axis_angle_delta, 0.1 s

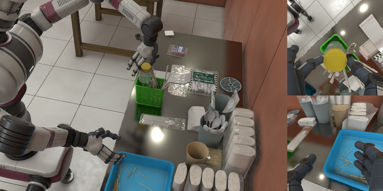R 600 -147 143, 83 30 -47, 34 -94 0, 81, tips 0 -50 145, 23 49 147, 0 49 146, -23 48 146. L 626 281 240, -8 7 -99, 72 69 0, 46, tips 0 33 145, 23 -81 144, 0 -30 146, -23 -81 144. Camera 802 -919 1272, -10 69 -72, 98 19 5

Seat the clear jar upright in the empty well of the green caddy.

right position: 0.0 0.0 0.0; gripper: 8.2; thumb: 0.0 0.0 0.0; index: 0.0 0.0 0.0; middle: 0.0 0.0 0.0; ring: 0.0 0.0 0.0
left position: 0.1 -0.1 -2.8; gripper: 3.1; thumb: 0.0 -0.6 -0.1; index: 0.0 0.0 0.0; middle: 0.0 1.0 -0.2; ring: 0.0 0.0 0.0
